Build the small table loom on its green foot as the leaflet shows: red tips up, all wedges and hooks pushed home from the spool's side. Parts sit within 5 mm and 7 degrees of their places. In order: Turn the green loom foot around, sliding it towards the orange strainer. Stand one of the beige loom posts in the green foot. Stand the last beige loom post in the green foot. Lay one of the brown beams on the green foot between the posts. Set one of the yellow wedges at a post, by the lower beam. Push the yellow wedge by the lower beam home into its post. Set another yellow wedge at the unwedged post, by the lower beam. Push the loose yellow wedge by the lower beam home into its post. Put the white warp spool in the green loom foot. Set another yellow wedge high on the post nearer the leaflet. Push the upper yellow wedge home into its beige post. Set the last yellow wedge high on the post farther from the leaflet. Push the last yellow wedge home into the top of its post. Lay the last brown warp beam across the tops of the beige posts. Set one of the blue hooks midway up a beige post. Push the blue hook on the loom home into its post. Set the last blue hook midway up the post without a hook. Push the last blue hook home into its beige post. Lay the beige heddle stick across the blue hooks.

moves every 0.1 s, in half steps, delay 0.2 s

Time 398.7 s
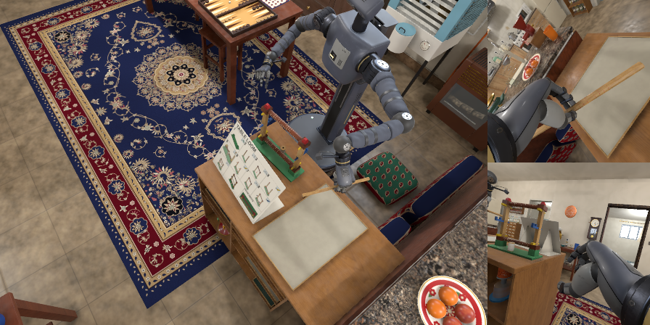C560 R549853593496557418448429453031t515515624i515579626m506544574r490540566l479539560e612825701 L622810404507600504480498598008t515467624i523444625m506444625r490457556l478458551e689765458

L491402533504524505500
L487400534502524505500
L484402538503524507500e491466504
L480404539503524507500e487460506
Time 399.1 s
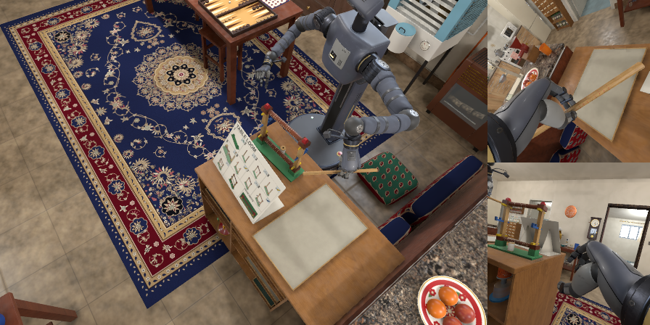C560 R549853593496557418448429453031t515515624i515579626m506544574r490540566l479539560e612825701 L621787411505600506500494600008t515467624i523444625m506444625r490457556l478458551e692761459

L481404541501522508500
L478408545500522509500
L475412551500524509500
L471418557499524512500
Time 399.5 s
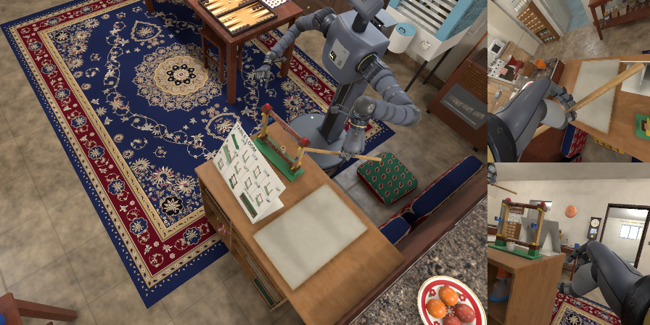C560 R549853593496557418448429453031t515515624i515579626m506544574r490540566l479539560e612825701 L617765420500600507518493598008t515467624i523444625m506444625r490457556l478458551e690754460

L467424563497522512500
L465438573492522512500
L460454582491524515500e490474507
L456482588490522516500e497488503
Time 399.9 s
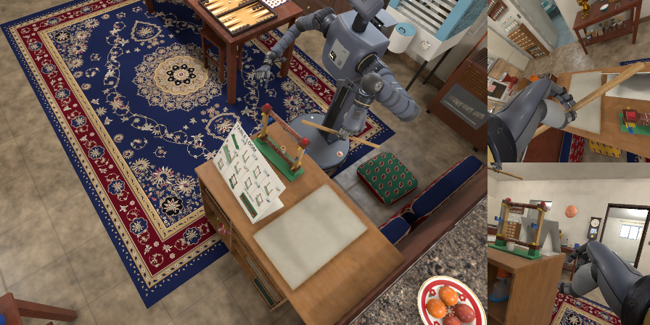C560 R549853593496557418448429453031t515515624i515579626m506544574r490540566l479539560e612825701 L610746432493600506536497593008t515467624i523444625m506444625r490457556l478458551e685748461

L456508592487520515500e498498501
L457534590486516513500
L459552584485514511500
L461566579485512511500
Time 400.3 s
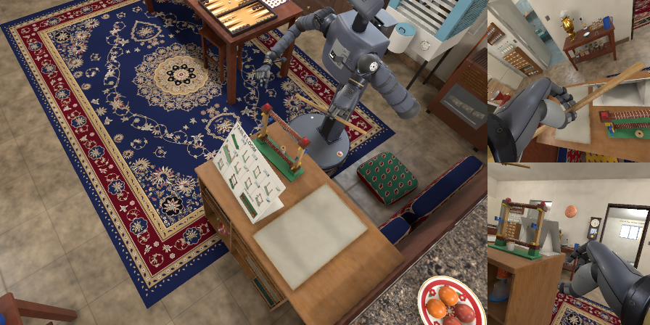C560 R549853593496557418448429453031t515515624i515579626m506544574r490540566l479539560e612825701 L600741451483599499551510585008t515467624i523444625m506444625r490457556l478458551e685746462

L464572576484508509500
L468578571484508509500
L469582567484508507500e479504498
L471586561484506507500
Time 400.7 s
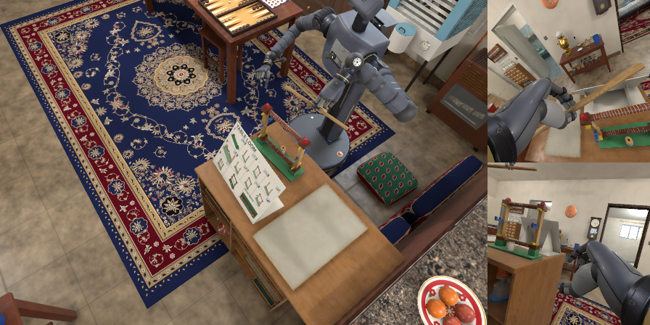C560 R549853593496557418448429453031t515515624i515579626m506544574r490540566l479539560e612825701 L591753469475596488557525579008t515467624i523444625m506444625r490457556l478458551e683749461

L472588561484506507500
L474592555484506507500
L475594553483504506500e437510502
L477598547481504506500e430514505
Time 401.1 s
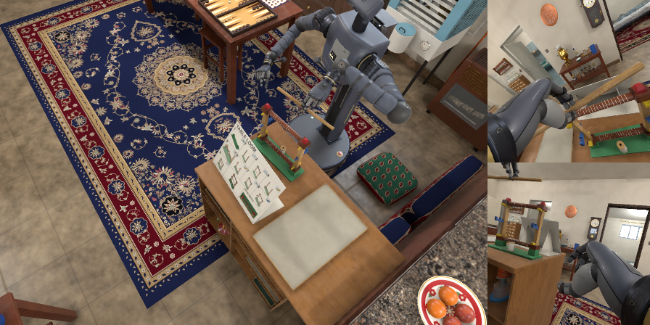C560 R549853593496557418448429453031t515515624i515579626m506544574r490540566l479539560e612825701 L585772483468592477559538572008t515467624i523444625m506444625r490457556l478458551e676752460

L478600543479506507500e423526510
L482604534475506509500e425542509
L488604521474508511500e439548510
L496598495476512515500e480550500
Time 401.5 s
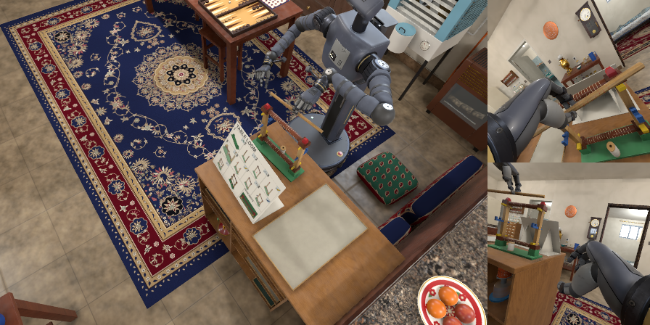C560 R549853593496557418448429453031t515515624i515579626m506544574r490540566l479539560e612825701 L579793493462586465559551563008t515467624i523444625m506444625r490457556l478458551e661756461

L501586473477514517500e514548492
L502562460485514516500
L497536455494510511500e554524484
L491518460e543518489
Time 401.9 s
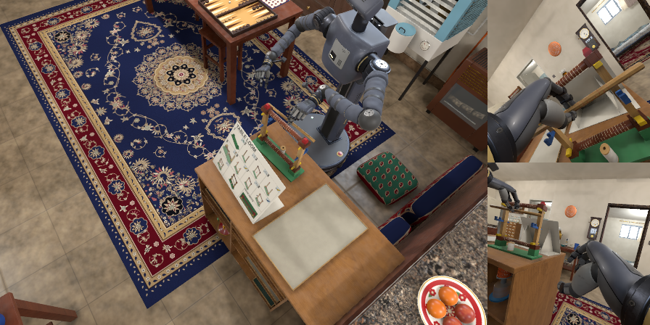C560 R549853593496557418448429453031t515515624i515579626m506544574r490540566l479539560e612825701 L577814493451574454557568547008t515467624i523444625m506444625r490457556l478458551e654768462

L486510473498502501500e527512497
L490504487e514500496
hold
hold
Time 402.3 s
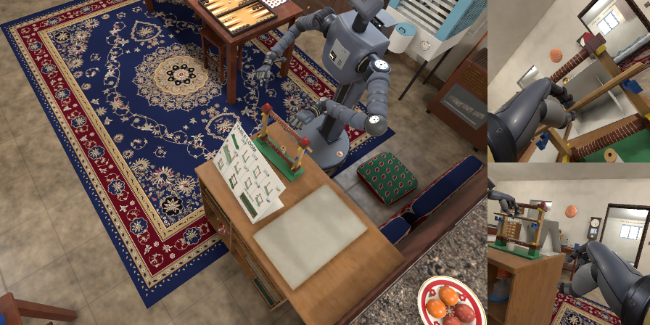C560 R549853593496557418448429453031t515515624i515579626m506544574r490540566l479539560e612825701 L575819485445570454556572542008t515467624i523444625m506444625r490457556l478458551e663773459

L500502500
hold
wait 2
L500508500502498499500
L500516500504496500500
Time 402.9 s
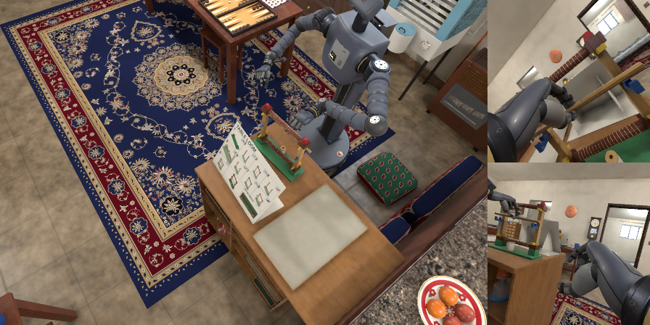C560 R549853593496557418448429453031t515515624i515579626m506544574r490540566l479539560e612825701 L575819484445570454556572542008t515467624i523444625m506444625r490457556l478458551e663773459

L500522500504496500500
L500522500
L500520500
L499514498
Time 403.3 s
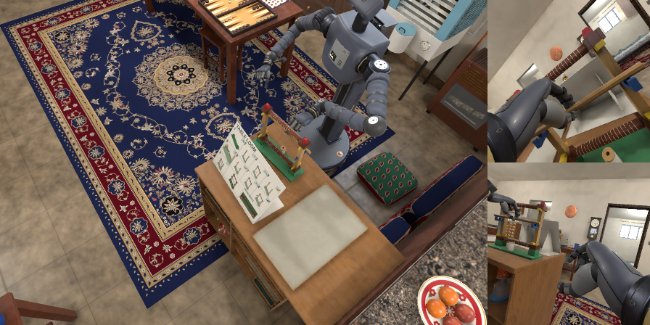C560 R549853593496557418448429453031t515515624i515579626m506544574r490540566l479539560e612825701 L575822484446571454555571545008t515467624i523444625m506444625r490457556l478458551e662775459

L500508500
hold
hold
L500504500
